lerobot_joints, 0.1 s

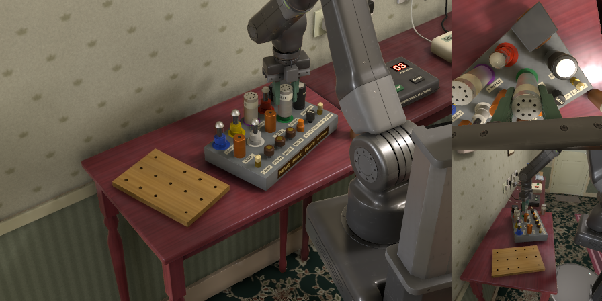R joints -13 42 94 1 44 13, 528 44 911, 0 1 -100, 0 -100 -1, 35. Torso joints 494. Camera -954 607 2025, 75 -20 -63, -28 -96 -3
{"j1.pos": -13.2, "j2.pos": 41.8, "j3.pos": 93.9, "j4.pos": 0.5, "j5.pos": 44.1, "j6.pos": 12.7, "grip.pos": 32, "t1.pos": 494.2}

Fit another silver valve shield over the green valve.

{"j1.pos": -13.2, "j2.pos": 42.2, "j3.pos": 93.9, "j4.pos": 0.5, "j5.pos": 43.8, "j6.pos": 12.7, "grip.pos": 24, "t1.pos": 494.2}
